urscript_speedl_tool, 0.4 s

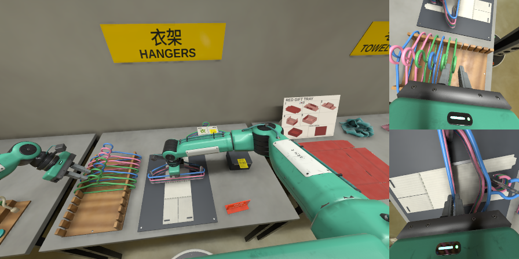R -94 674 380, 1 100 1, -11 -1 99, 6. L -484 570 319, 56 82 7, 11 1 -99, 22. Base. Camera 744, 0 68 73, 100 0 0

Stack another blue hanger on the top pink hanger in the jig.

speedl(in_tool([0.000, 0.002, 0.060, 0.00, 0.00, 0.00]), a=5) # right
rq_move(255) # right
speedl(in_tool([-0.001, 0.002, 0.047, 0.00, 0.00, 0.00]), a=5) # left
rq_move(205) # left
set_base([0.000, 0.000, 0.000])
